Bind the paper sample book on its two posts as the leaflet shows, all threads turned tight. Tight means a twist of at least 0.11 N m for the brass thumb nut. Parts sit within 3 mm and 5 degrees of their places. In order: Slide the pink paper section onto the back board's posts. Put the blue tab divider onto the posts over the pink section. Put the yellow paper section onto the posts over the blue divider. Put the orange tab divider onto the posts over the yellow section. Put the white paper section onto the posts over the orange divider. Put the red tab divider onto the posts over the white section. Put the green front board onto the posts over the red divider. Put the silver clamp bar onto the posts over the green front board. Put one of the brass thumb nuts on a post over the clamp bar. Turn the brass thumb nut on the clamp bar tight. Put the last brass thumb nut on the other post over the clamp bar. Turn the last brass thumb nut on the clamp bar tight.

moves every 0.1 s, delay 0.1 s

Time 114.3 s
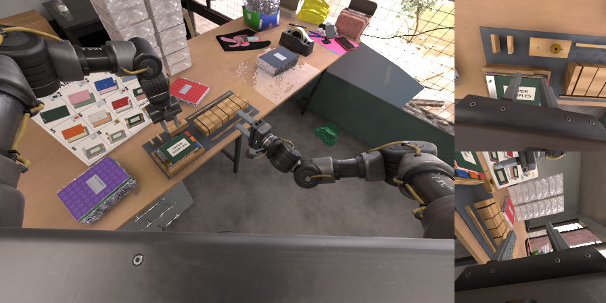C558 R509623362434500575500400500060e612600304 L443643367500600500576500565035e402550329

Re500502498 L500501522500441501500e516505505
L500502522500441500500e517506505
L501507522500441500500e520510506
L501507523501442500500e520511506
L500512520500446501500e524514505
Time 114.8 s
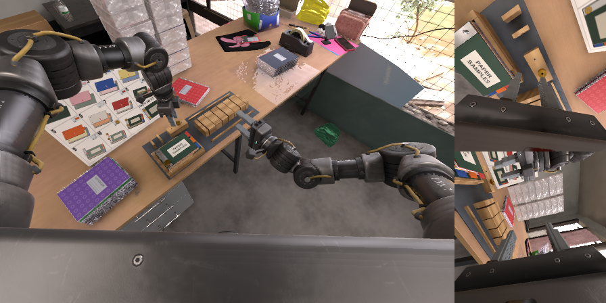C558 R509624362434500575500400500060e612600303 L443645378500600500487500599035e410553332

L500511517500454500500e521512504
L500510513500465500500e518509502
L500506509501478500500
hold
hold
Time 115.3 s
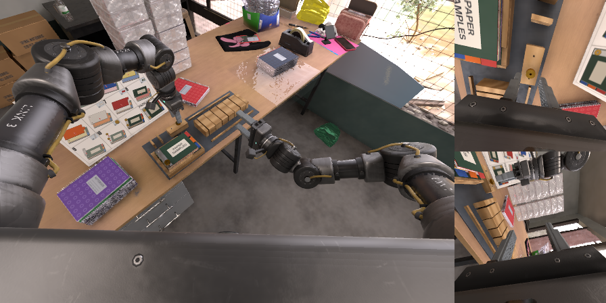C558 R509623362434500575500400500060e612600303 L443650385500600500432500573035e419558333

hold
L500499500500500500500
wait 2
L500506500
L500512500
L500515499
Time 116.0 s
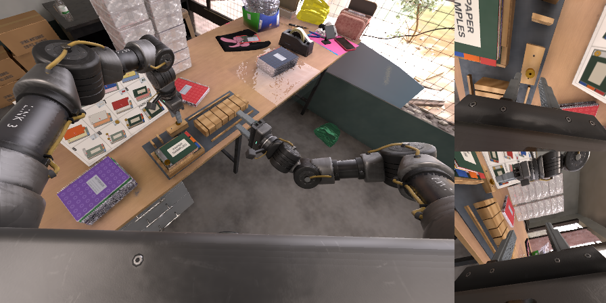C558 R509623362434500575500400500060e612600303 L443650385500600500431500573035e420559333

L500513500
L500512500
L500511500500500500465
L500507500
hold
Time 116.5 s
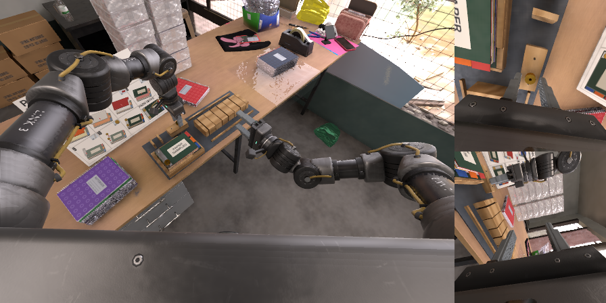C558 R509623362434500575500400500060e612600303 L443657385500600500431500573035e422563333

hold
L500498500
L500488500500499500500
L499475498500497500500
L497463491500492500500e475472498
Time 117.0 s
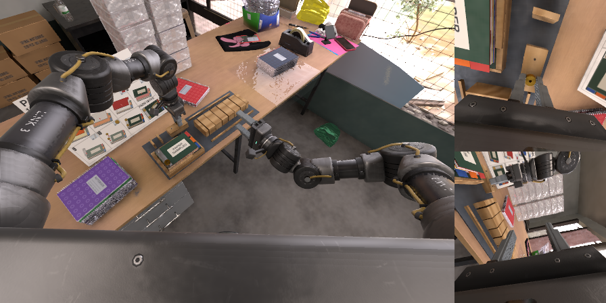C558 R509623362434500575500400500060e612600303 L443656385500600500431500573020e422563333

L493460479500485500500e463464496
L488473463500476500500e452469490
L484488449500469500500e446480485
L481499441499465500500e446495481
Re499501500 L481500441499465499500e450502479
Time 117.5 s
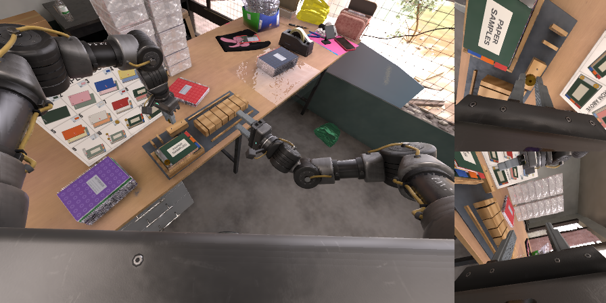C558 R509623362433500575500400500060e612600303 L439642370499600501410499544020e398549328

L483504444499466499500e456508479
L485508449499469499500e464510480
L488513460499475500500
L491514471499482500500
L495510485499490500500
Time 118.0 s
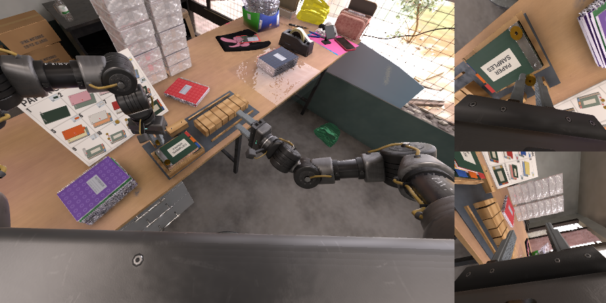C558 R509623362434500575500400500060e612600303 L432645348500600501400500498020e383553320

L498504495
hold
hold
hold
L500502500
L500504500
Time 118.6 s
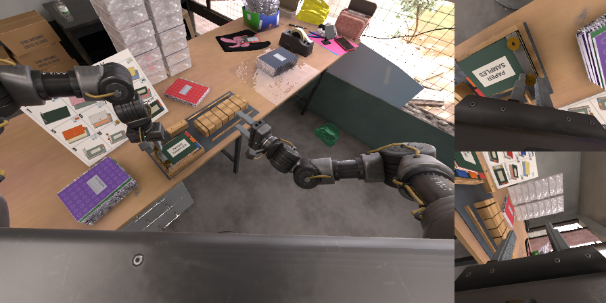C558 R509624362434500575500400500060e612600303 L430648344500600500401500489020e381555318

L500506500
L501506500
L501506500
L500505500
L500503500
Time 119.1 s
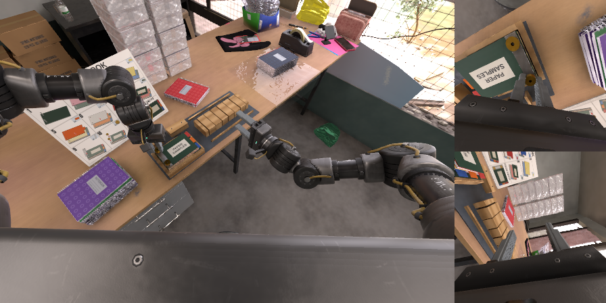C558 R509624362434500575500400500060e612600303 L431651344500600500401500489020e382557319

hold
hold
L500501500500525500500
L500501500500550500500e502493502
L500501500500566500500
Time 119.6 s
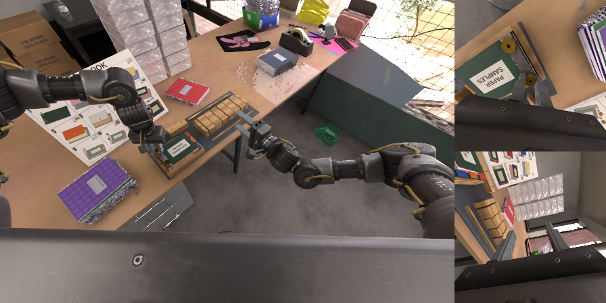C558 R509624362434500575500400500060e612600303 L431651344500600500402500519019e382556319

L500501500500567500500
L500501500500567500500e503493502
L500501500500566500500
L500501500500566500500e505490504
L500501500500567500500
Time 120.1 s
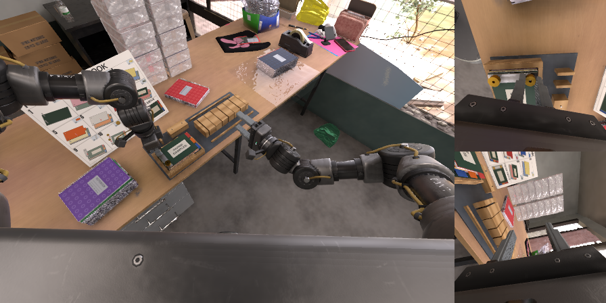C558 R509625362434500575500400500060e611601303 L431652344500600500464500593019e383554320

L500501501500567500500
L500501501500567500500e503490503
L500501501500567500500
L500501501500566500500
L500501501500566500500
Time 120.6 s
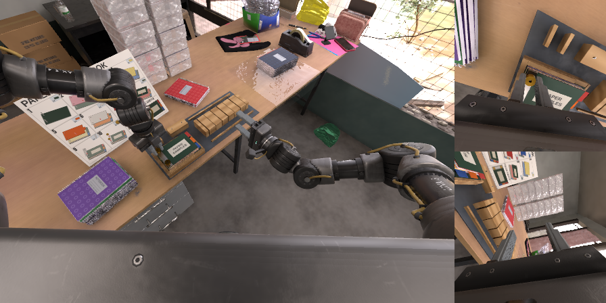C558 R509624362434500575500400500060e612600304 L431651344500600500569500573019e385549321

L500501501500567500500e503500501
L500501501500566500500
L500501501500567500500
L500501501500567500500e500501500
L500501501500567500500
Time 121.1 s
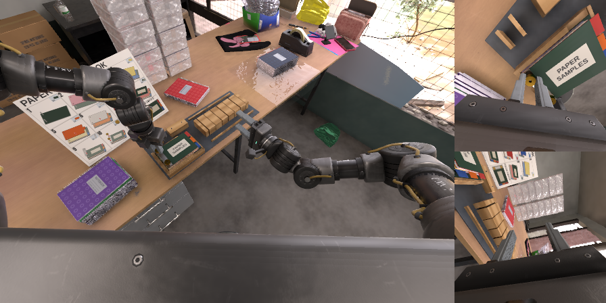C558 R509623362434500575500400500060e612600304 L431651344500600500595500470019e386546321

L500501501500566500500
L500501501500566500500e502501501
L500501501500566500500
L501501501500566500500e499504500
L501501501500567500500
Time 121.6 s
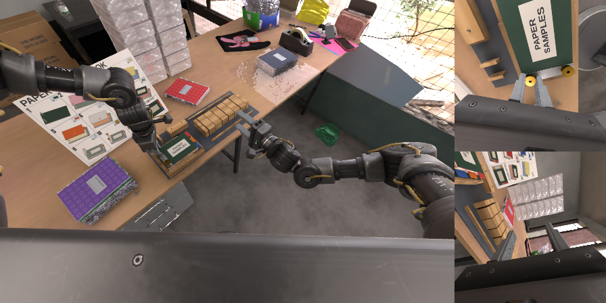C558 R509623362434500575500400500060e612600304 L430651344500600500515500401019e386546321

L501501501500563500512
L501501501500542500500
L500501500500519500500
hold
L500501500
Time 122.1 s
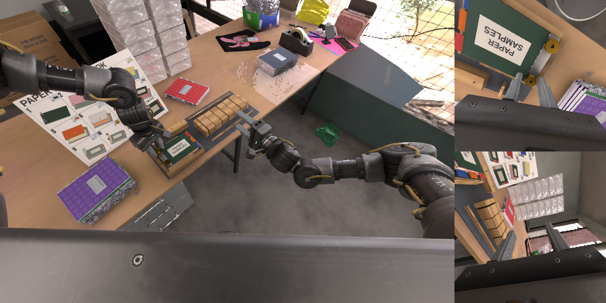C558 R509624362434500575500400500060e612600303 L430651344500600500446500416031e386546322

L500500500
hold
hold
L500500500500475500500
L500500500500451500500
L500500499500437500500
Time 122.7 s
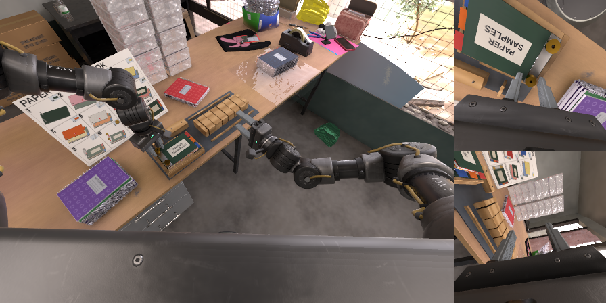C558 R509623362434500575500400500060e612600303 L431651344500600500464500407031e386547321

L500499500501436500500
L500500500500436500500
L500500500500435500500
L500500499500435500500e497508498
L500500500500435500500
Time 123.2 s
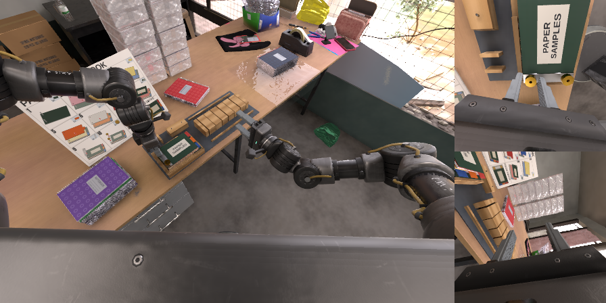C558 R509624362434500575500400500060e612600303 L431651344500600500565500424031e383552320

L500500500500435500500
L500500500500435500500e499508499
L500500500500435501500
L500500500500435500500
L500500500500435500500
